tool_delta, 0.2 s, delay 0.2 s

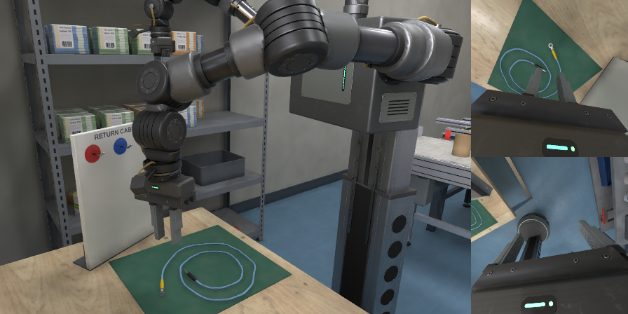R -244 68 1179, 0 100 0, -41 0 91, 110. L -128 338 602, 3 100 -1, -88 3 47, 30. Base. Camera 451, 0 28 96, 100 -1 0

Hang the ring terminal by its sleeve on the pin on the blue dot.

R500500500 L515508554497499425500 B500500500
